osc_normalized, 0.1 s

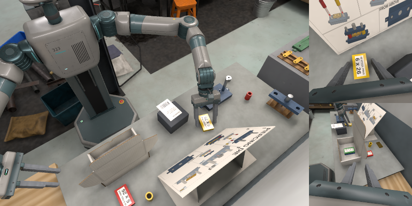R 691 -248 213, 25 62 -74, 93 -37 0, 36. L 734 430 18, 40 -13 -91, -31 -95 0, 83. Base. Camera 1036 -3 905, -51 25 -82, 51 86 -5

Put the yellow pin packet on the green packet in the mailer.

[0.000, 0.000, 0.000, 0.000, 0.000, 0.000, 0.44, 0.000, 0.002, 0.003, 0.000, 0.000, 0.000, 0.27, 0.000, 0.000, 0.000]
